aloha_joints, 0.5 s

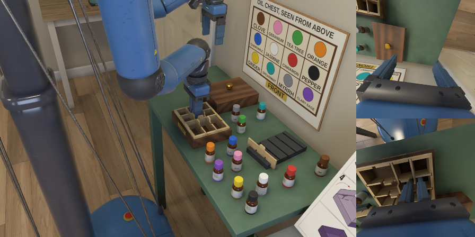R joints -42 1 83 0 -84 42, 346 26 42, 1 0 -100, 0 100 0, 14. L joints 2 13 99 0 -112 -2, 505 231 210, 0 0 -100, 0 100 0, 94. Torso joints 830. Base. Camera -34 -762 657, 30 75 -59, 92 -38 -1
[0.036, 0.224, 1.729, 0.000, -1.954, -0.036, 1.00, -0.739, 0.023, 1.452, -0.003, -1.470, 0.739, 0.15, 0.830, 0.000, 0.000, 0.000]

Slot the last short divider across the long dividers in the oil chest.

[0.035, 0.225, 1.728, 0.000, -1.954, -0.035, 1.00, -0.707, -0.007, 1.650, -0.001, -1.636, 0.578, 0.21, 0.831, 0.000, 0.000, 0.000]
